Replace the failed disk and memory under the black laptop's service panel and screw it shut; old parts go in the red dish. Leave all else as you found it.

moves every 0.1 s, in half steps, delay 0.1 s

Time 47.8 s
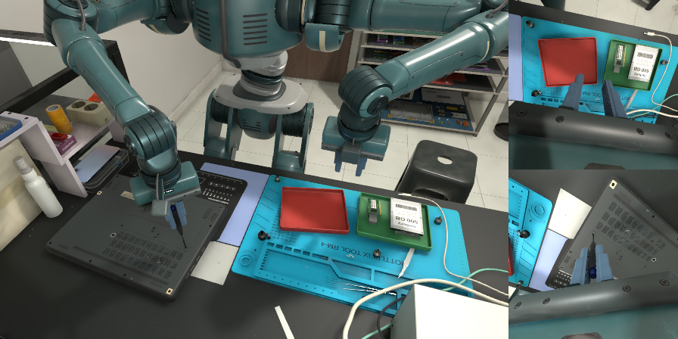C543 R458629350500600501415500448010e413549404 L546617374511596525593499464031e606549393

R501508501500378497500e494512503
R501508501500378497500
R500508500500378497500
R499508501500378497500
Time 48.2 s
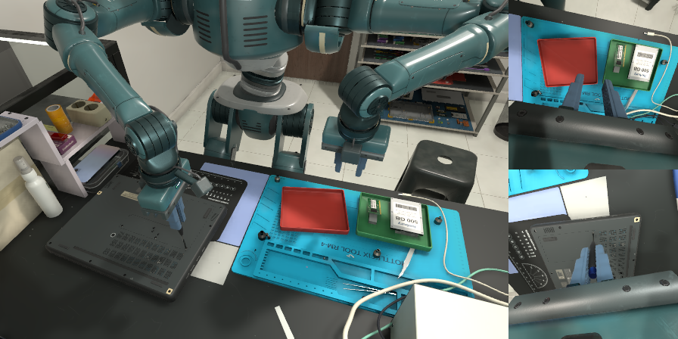C543 R458629350500600501497500400010e412552404 L546617374511596525593499464031e606550394

R499508501500378497500
R499508501499378499500
R499508501499378499500
R499508501500378497500e496508501
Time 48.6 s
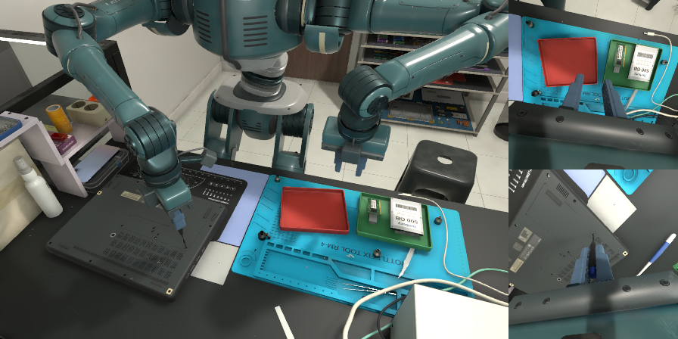C543 R458629350500600500576500434010e410554405 L546617374511596525593499464031e606550394

R500508500501378499500
R500508500500378500500
R500506500499386499500
R497500500499428499500
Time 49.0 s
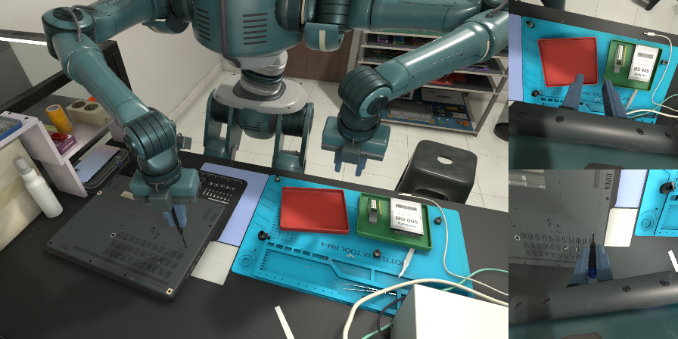C543 R458629350500600501600500506010e410555405 L546617374511596526593499464031e606549393

R497492500500480500500
R500492500500542500500
R503494500501592501500 L500500500
R500500500501616501500
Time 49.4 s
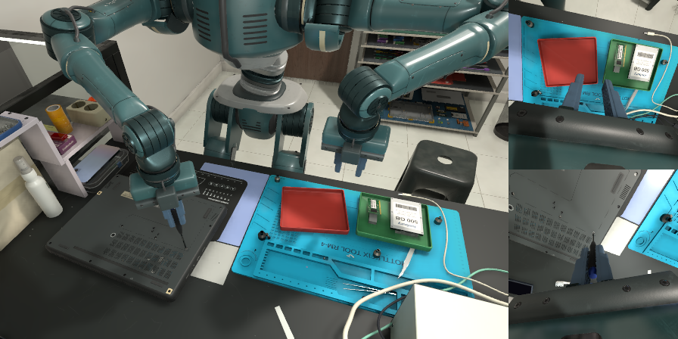C543 R458628350501600500599499514010e410555405 L546617374511596526593499464031e606549393

R500500500501620501500e503488500
R500500500501620501500
R501498499501620501500
R500500500501620501500
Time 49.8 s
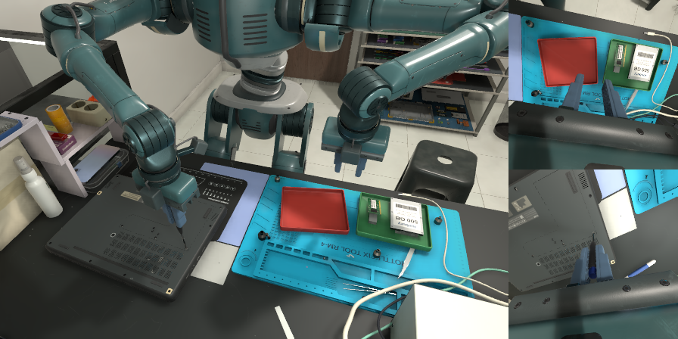C543 R458628350500600501574501433010e411553405 L546617374511596526593499464031e606549393

R500500500500620503500
R500500500500620503500e506482500
R500500500501620501500
R501500499500622500500
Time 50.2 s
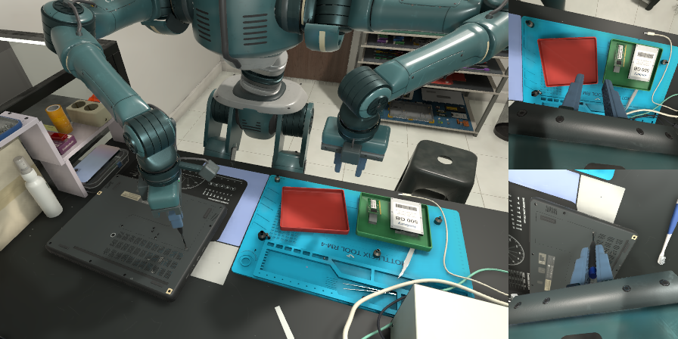C543 R458628350500600501495501400010e412550405 L546617374511596526593499464031e606550393

R500500500501620501500
R500500500501620501500
R500500500500620503500
R500500500500622503500
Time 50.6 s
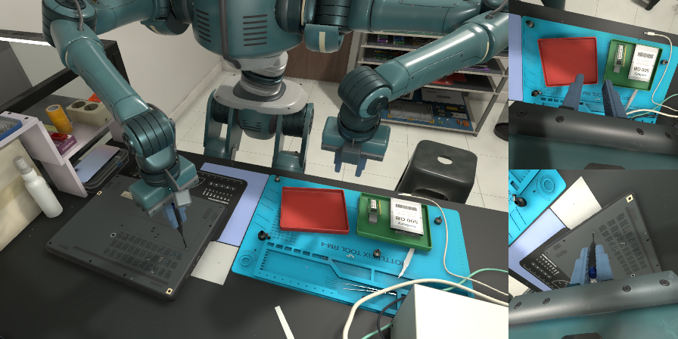C543 R458628350501600501427501432010e412549404 L546617374511596525593499464031e606550393

R500500500501620501500
R499500499501620501500e511484498
R499500499501620501500
R500500500501620501500
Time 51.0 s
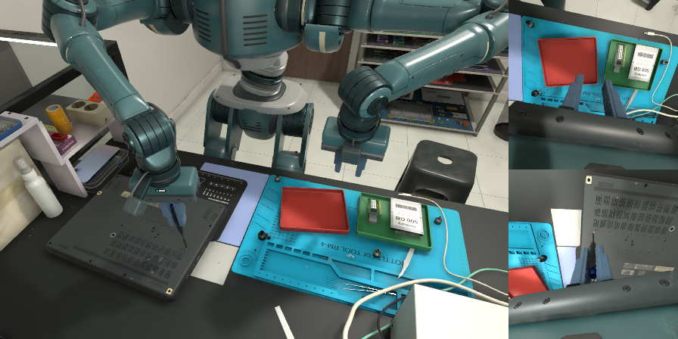C543 R458628350500600501403500525010e414545404 L546617374511596526593499464031e606549393

R500500500501620501500
R499500501501620501500
R500500500501620501500
R501498501501622501500
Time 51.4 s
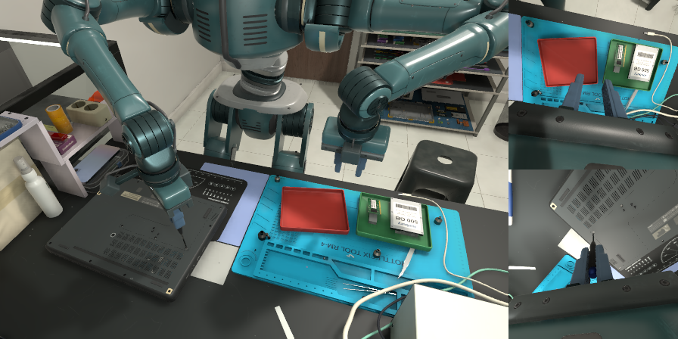C543 R458628350501600501448500585010e416543404 L546617374511596526593499464031e606549393

R500500500501620501500e520474501
R499500501501620501500
R500500500501612501500
R500500500501572501500
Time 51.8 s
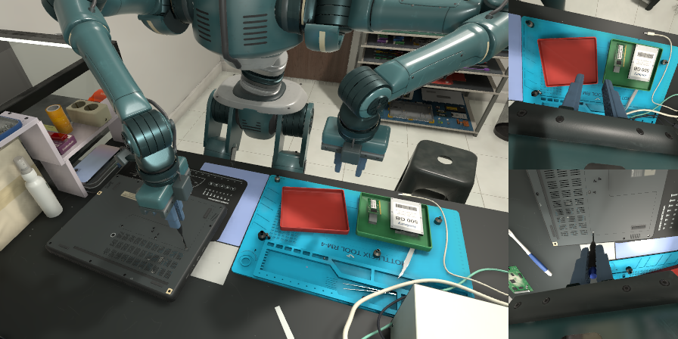C543 R458628350501600500543499590010e420537404 L546617374511596526593499464031e606549393

hold
R500500500500504500500
hold
hold
